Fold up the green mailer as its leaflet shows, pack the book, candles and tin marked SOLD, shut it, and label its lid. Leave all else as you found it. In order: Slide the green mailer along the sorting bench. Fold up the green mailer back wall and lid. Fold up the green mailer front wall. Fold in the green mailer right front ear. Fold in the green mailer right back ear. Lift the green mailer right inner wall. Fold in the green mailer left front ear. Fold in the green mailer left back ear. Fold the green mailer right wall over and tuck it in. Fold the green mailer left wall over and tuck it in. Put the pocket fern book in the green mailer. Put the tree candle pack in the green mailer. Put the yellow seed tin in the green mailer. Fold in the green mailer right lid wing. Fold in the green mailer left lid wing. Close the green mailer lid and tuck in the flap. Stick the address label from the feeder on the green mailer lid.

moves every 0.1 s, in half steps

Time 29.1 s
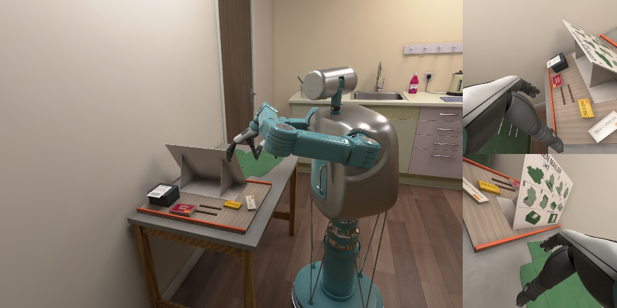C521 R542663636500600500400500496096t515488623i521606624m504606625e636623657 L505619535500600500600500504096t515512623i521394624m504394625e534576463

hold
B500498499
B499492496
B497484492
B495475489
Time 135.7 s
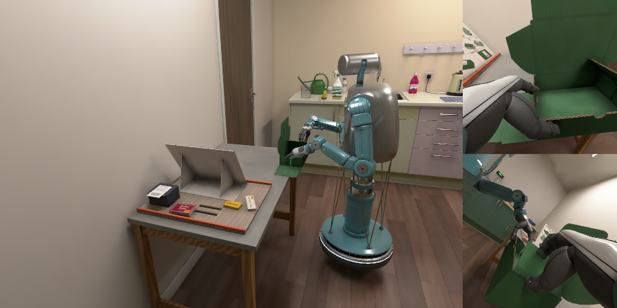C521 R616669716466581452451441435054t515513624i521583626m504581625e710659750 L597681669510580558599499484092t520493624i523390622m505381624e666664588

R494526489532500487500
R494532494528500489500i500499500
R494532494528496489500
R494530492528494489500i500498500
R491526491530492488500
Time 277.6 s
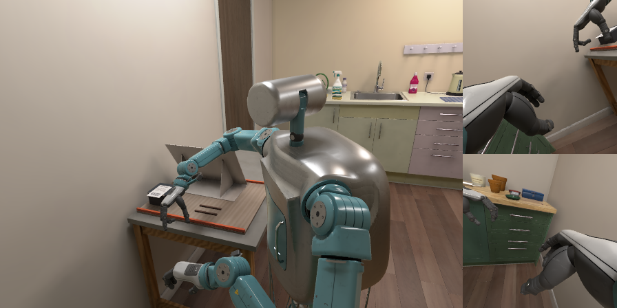C521 R439657472520588456420490441059t515498625i518598626m505546595e498606559 L455664403469591527590537478040t515481624i521426625m504426625e534647327

Rt500486497m501492474
Rm501499488
Rm500499494
Rm500500496
R491502509507504501500t500509501i499495501m500500498
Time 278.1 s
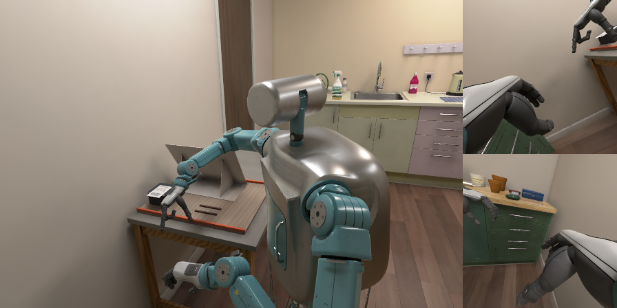C521 R439657472520588456420490441071t515488623i516606624m506544575e498606559 L455664403469591527590537478040t515481624i521426625m504426625e534647327

R476504527521510500500t500515502i499489502
R464506540530516502500t500516501i500487501
R458506545533518503500t500513500i500486500
R457506546533518503500t500511500i500489500
R458504548533518503500t500513500i500488500
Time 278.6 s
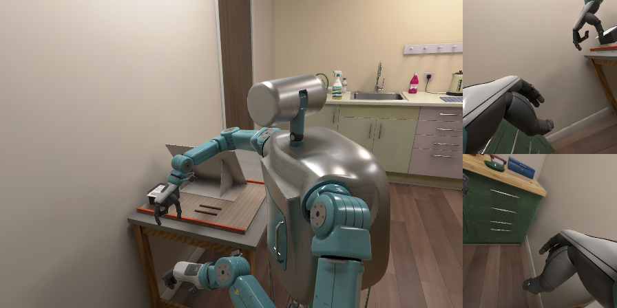C521 R428659484514597480412503453040t515510624i515586625m506544575e494605557 L455664403469591527590537478040t515481624i521426625m504426625e534647327

R459504547531520506500t500514500i500487500
R461502546527524508500t500511500i500488500
R465500544524526510500t500501500i500495500
R466500546522528511500t501505499i501493499m500500499
R466500546523528513500t500499500i500498500m500500499
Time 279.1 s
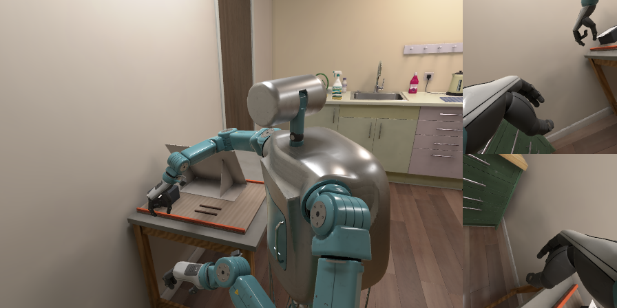C521 R418660497504600501403504476021t515522624i516572625m506544574e491605555 L455664403469591527590537478040t515481624i521426625m504426625e534647327

R466498546523528513500t500503500i500496500m500500501
R466498546523528513500t500505499i500496499m500500501
R467498548522528511500t501516496i502484496m500500497
R471498547521528514500t500501500i500499500m500500499
R475498545517528516500t500506499i500495499m500500499
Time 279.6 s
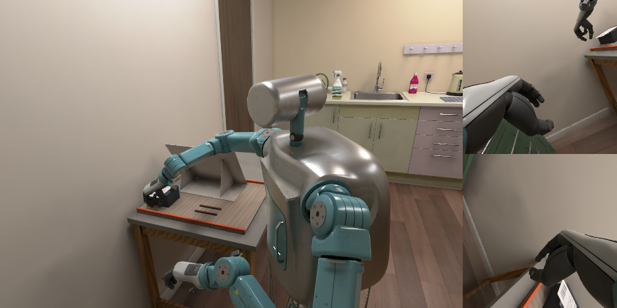C521 R409659509495598519400495500006t516531622i517562623m506543572e488606552 L455664403469591527590537478040t515481624i521426625m504426625e534647327

R479498541515528519500t499493502i498507502m500500502e493502495
R481496540514528522500
R481496540514528522500
R483498541513528520500
R487498539514526522500i500501500
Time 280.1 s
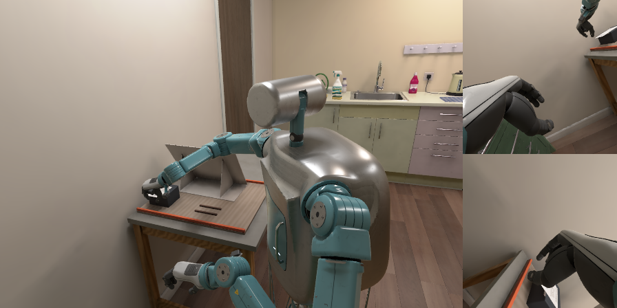C521 R403658522483592535407473526016t515525624i515568625m506543574e486609550 L455664403469591527590537478040t515481624i521426625m504426625e533647327

R489496538514526522500
R490496537514528522500
R493498533514528522500
R495498532512526523500
R498498530511524526500
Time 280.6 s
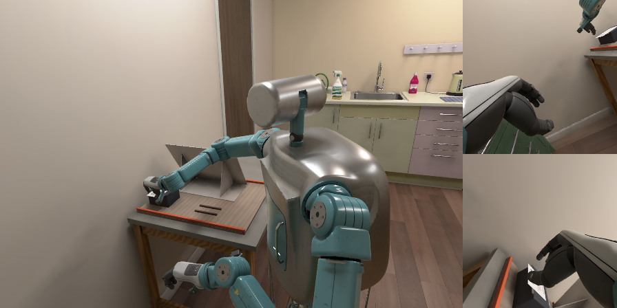C521 R400657531476584549422453541017t515524624i515569625m506543574e484613547 L455664403469591527590537478040t515481624i521426625m504426625e534647327

R503498530512522527500
R505498527512520530500
R507500526512520530500
R508500523512520530500
R510500522512520527500e491514482
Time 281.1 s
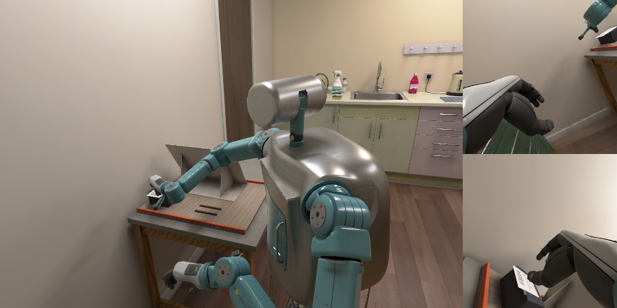C521 R402656540465568564450429549017t515524624i515569625m506543574e484618544 L455664403469591527590537478040t515481624i521426625m504426625e534647327

R510498522512520527500
R510498522511520528500
R510500519510520527500
R508500514509514520500
R505500509507508512500
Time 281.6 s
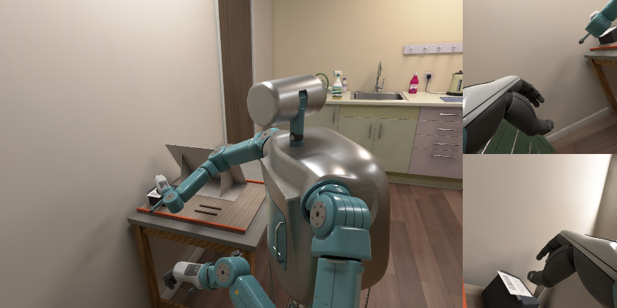C521 R404655545462554575475416548017t515524624i515569625m506543574e482623539 L455664403469591527590537478040t515481624i521426625m504426625e534647327

R503500505503504505500
hold
hold
R498526501
R498552505500498500500
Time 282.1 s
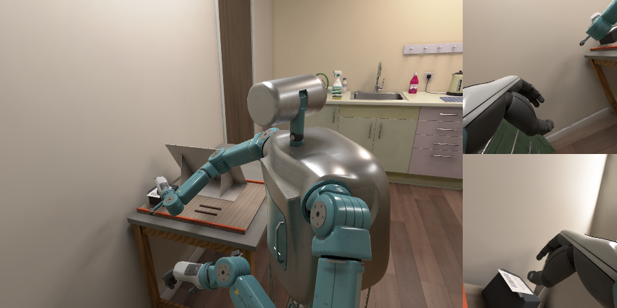C521 R404659546462553576477415547017t515524624i515569625m506543574e481624538 L455664403469591527590537478040t515481624i521426625m504426625e534647327

R498564505
R499562507500498500500
R497552511
R492538515
R489520522
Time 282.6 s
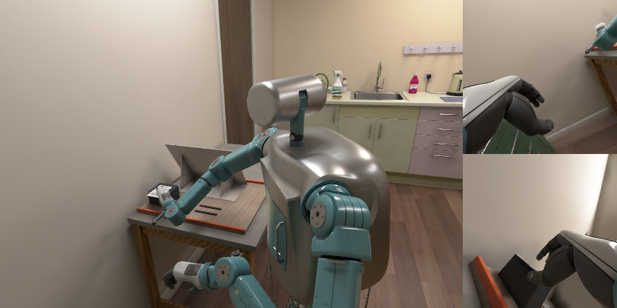C521 R402672549461553576476415547017t515524624i515569625m506543574e482631532 L455664403469591527590537478040t515481624i521426625m504426625e534647327

R487508527
R485502531e495490503
R486502528e494490501
R492502518e498496501
Re500496500
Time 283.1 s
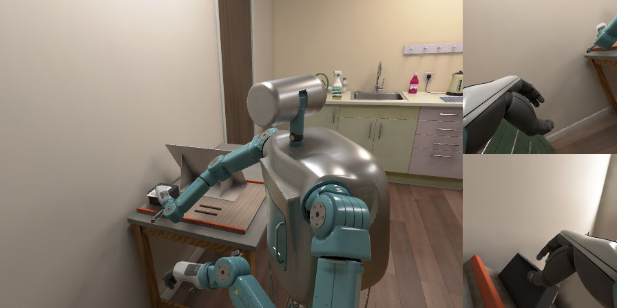C521 R399673555461553576476415547017t515524624i515569625m506543574e481630532 L455664403469591527590537478040t515481624i521426625m504426625e534647327

hold
hold
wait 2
Rt500505500i500496500
hold
Rt500505500i500496500
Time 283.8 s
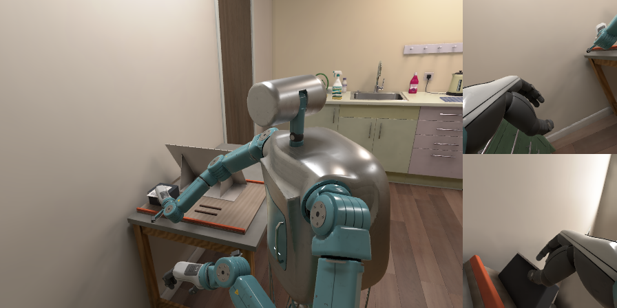C521 R399673555461553575476415547012t515528624i515567625m506543574e481630532 L455664403469591527590537478040t515481624i521426625m504426625e534647327

Rt500504500i500496500
Rt500504500i500496500
Rt500504500i500496500
Rt500504500i500496500
Rt500504500i500496500
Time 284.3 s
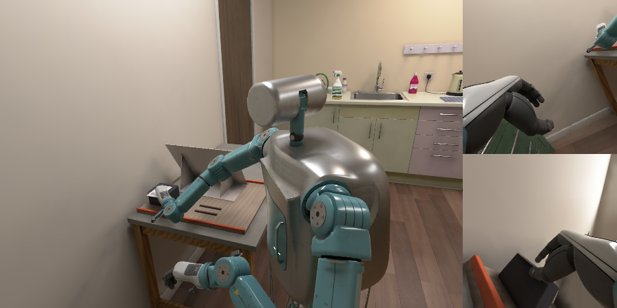C521 R399673555461553575476415547005t515533624i515562625m506543574e481630532 L455664403469591527590537478040t515481624i521426625m504426625e534647327

Rt500504500i500495500
Rt500504500i501495500
Rt500504500i501495500
Rt500504500i501495500
Rt500504500i500495500
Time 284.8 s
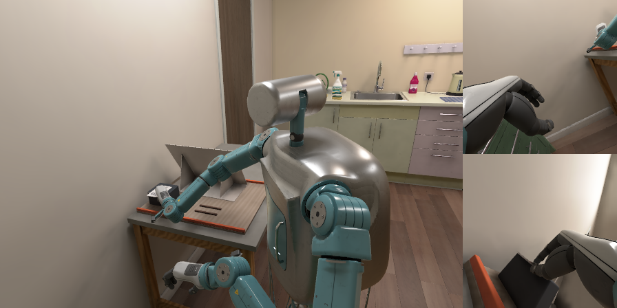C521 R399673555461553575476415547000t515539624i516555626m506543574e481630532 L455664403469591527590537478040t515481624i521426625m504426625e534647327

Rt500501499i500498499
Rt501506498i501493497m500500499
Rt501510496i502488495m500500497
Rt501512496i502487495
Rm500500497
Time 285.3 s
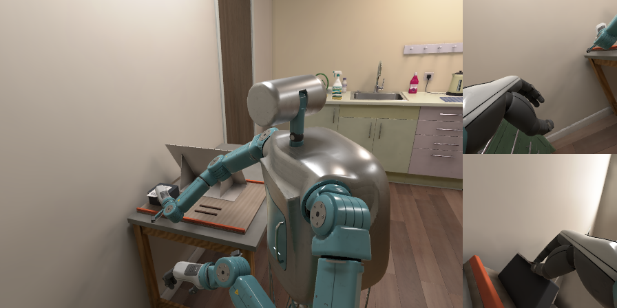C521 R399673555461553576476415547000t515541624i516553625m506544572e481630532 L455664403469591527590537478040t515481624i521426625m504426625e534647327

Rm500500497
Ri502487495m500500497
Rm500500497
R499496498m500500497
R499486494m500500497
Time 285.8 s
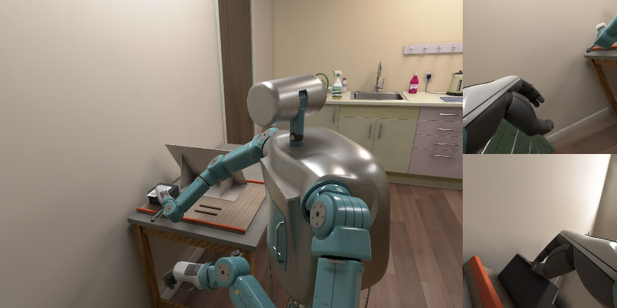C521 R399672555461553576476415547000t515542624i516553625m506544567e481630532 L455664403469591527590537478040t515481624i521426625m504426625e534647327

R498472488m500500497
R497458481
R499446480t502508497i502490496m500501498
R500438484500500500500t501504499i501494498m500501498
R500434484t501503499i501495498m500501499
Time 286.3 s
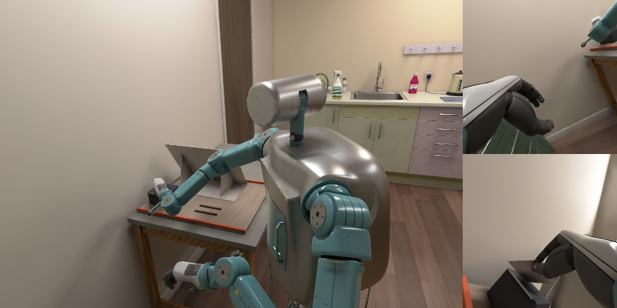C521 R399659551461553575476415547000t515542624i517552625m506545563e481625536 L455664403469591527590537478040t515481624i521426625m504426625e534647327

R499430482
R500446484m500500501
R501474493
hold
hold
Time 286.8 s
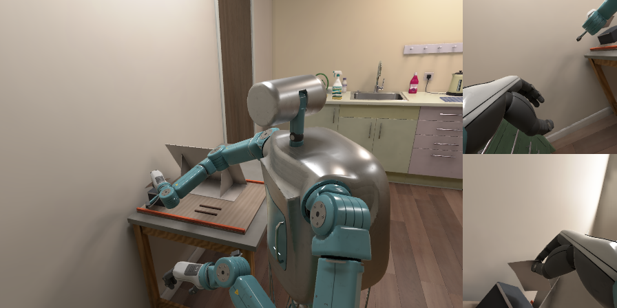C521 R399650548461553575476415547000t515541624i517553625m506545564e481621539 L455664403469591527590537478040t515481624i521426625m504426625e534647327

hold
R491496466498484501500 L493496499491512496500t500502500i500498500m500498500
R483492434496468502500 L488492499481522490500
R479490423495460503500e503488510 L485490497477526487500
R480490425494460501500 L486490499478526489500
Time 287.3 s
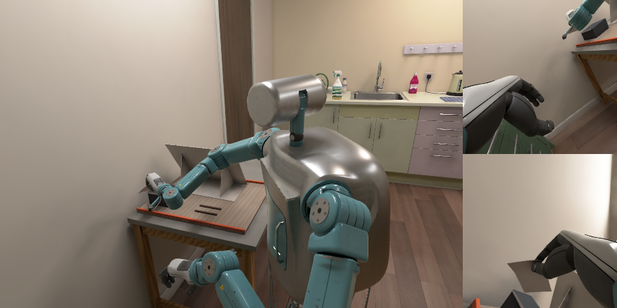C521 R395648535445554563467416543000t515541624i517553625m506545564e481620540 L453663403479596519588527460044t515483624i521424625m504424625e525641324

R483488425494460501500m500500501 L484490500478526489500
R486490423496462502500 L485490501479528486500
R490490422495462503500 L484488500479528486500
R493490420495460503500e501490506 L481488499478526489500
R499488419495460503500 L478486498478526489500
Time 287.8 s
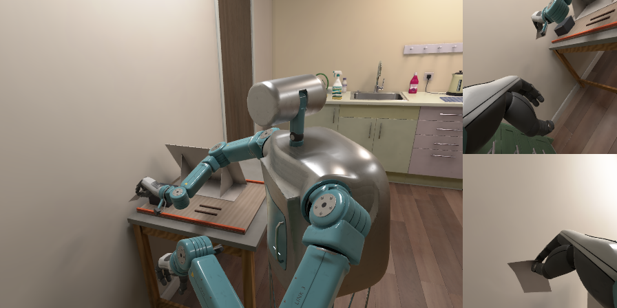C521 R392646515427555540455417534000t515541624i517553625m506545565e482618542 L450660402491600504578509438044t515483624i521424625m504424625e511632325

R503488417497460504500 L471480497478526489500
R508488414497460504500 L452470492478526489500
R513488414496462505500 L436458487478526489500
R518488415495462503500e499494503 L429450486480526488500
R523490417497460504500i501495499e497490504 L432452487481522490500
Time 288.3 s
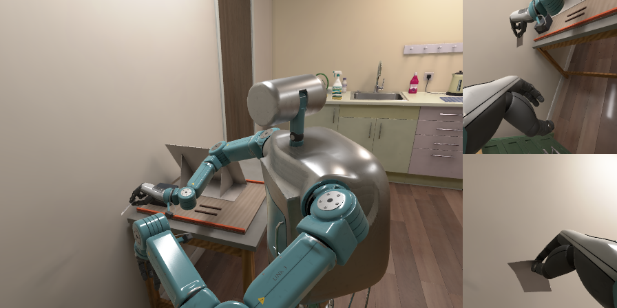C521 R395642488416554506448416517000t515541624i517553625m506545565e482617543 L435650398502599484558486420044t515483624i521424625m504424625e494619333

R528490417498460505500i501495498 L454468491487514493500
R534492416498460505500t501506498i501493498m500500499 L478486493495508498500
R540494415498462505500t501504499i501495498 L494496497
R546496416499462507500e499504498 L497498499
R550498421499460507500t501505498i501494498e499502498
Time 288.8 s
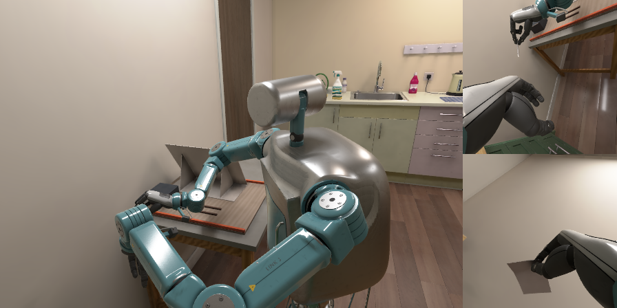C521 R406640464416549475450413499000t515541624i517553625m506545564e482618543 L430647397503598480553481418044t515483624i521424625m504424625e489614338

R553500426499460507500i500495498e502502499
R559502428502462508500t501506498i501493498e504506498
R566504428503462510500t501504499i501495498m500500499e500508496
R570508433503462510500i501495498e500508496
R572512436506462511500t501506498i500494497
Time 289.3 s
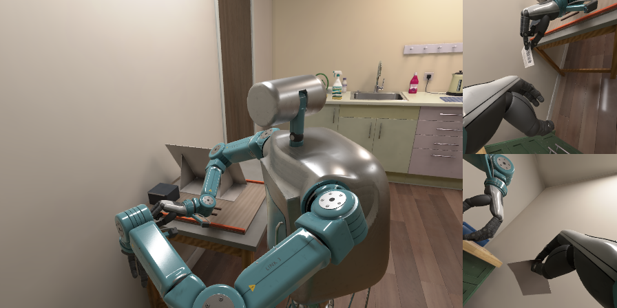C521 R424641444426543448461410481000t516541624i517553625m506545564e482619542 L430647397503598480554481418044t515483624i521424625m504424625e489614338

R573512441506464511500t501507497i501492497
R566512446505468509500t501506498i501494498
R543508466503478505500i501493498
R519502485502488504500m500500499
R506500494
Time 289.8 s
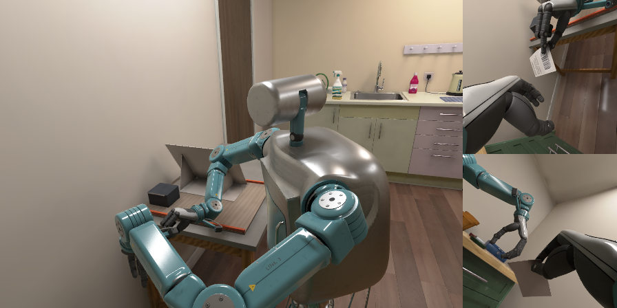C521 R436643434436541435471409471000t515541624i517552625m506545563e483622541 L430647397503598480554481418044t515483624i521424625m504424625e489614338

Rt501507498
hold
hold
B497500499
B488499497
B476498494
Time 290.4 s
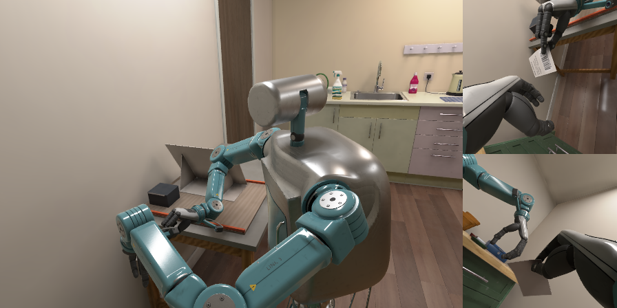C521 R437643435436541435471409471000t515541624i517552625m506545563e485622541 L430647397503598480553481418044t515483624i521424625m504424625e490614339

B465497491
B455496488
B447496486
B441496484
B438496484
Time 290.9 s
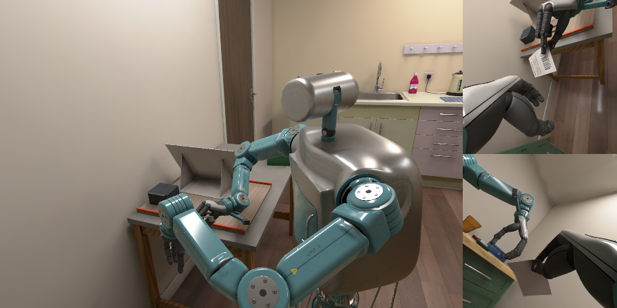C521 R464643447432541439470409472000t515541624i516552625m506545563e516622550 L455647409502598479549481415044t515483624i521424625m504424625e511614348

B438496484
B440496484
B445496485
B451496487
B459497489
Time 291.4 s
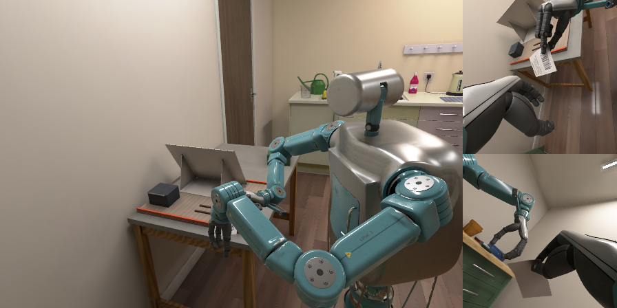C521 R497643459429541443468409474000t515541624i516552625m506545563e554622559 L486646422500598479544481412044t515483624i521424625m504424625e538614357

B470498492
B482498495
L495502498499500498500 B493499498
L496502500 B499498500
B499494500
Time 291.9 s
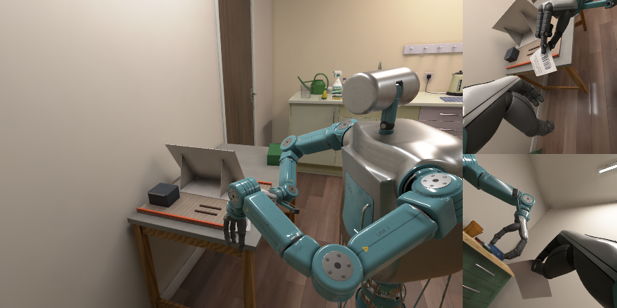C521 R506643462428541444468409475000t515541624i516552625m506545563e565622562 L495647426500598479543481412044t515483624i521424625m504424625e545614360

B497489500
B495485500
L501500502 B493480500
B492476500
B491472500
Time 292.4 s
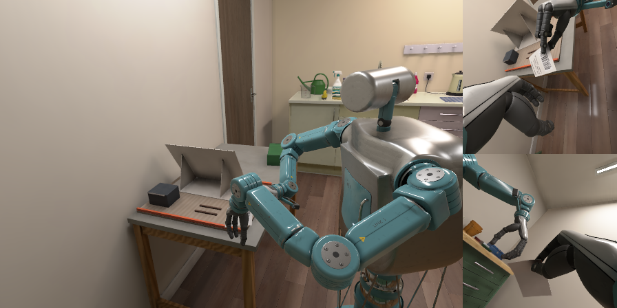C521 R508643470428541444468409475000t515541624i517552625m506545563e568622571 L497647433501598479543481412044t515483624i521424625m504424625e548614369

B490468500
B489464500
B488461500
B487458500
B485454500
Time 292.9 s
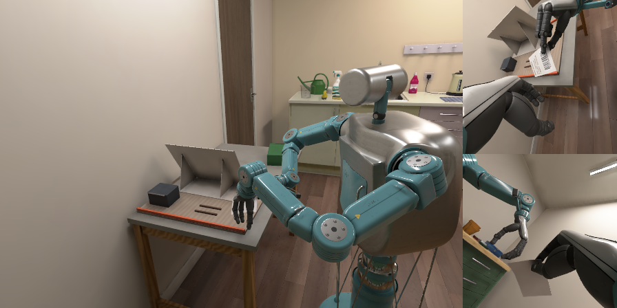C521 R515643492428541444468409475000t515541624i517552625m506545563e574622592 L503647456500598479543481412044t515483624i521424625m504424625e554614390

B484450500
B484447500
B483445500
B482443500
B481440500
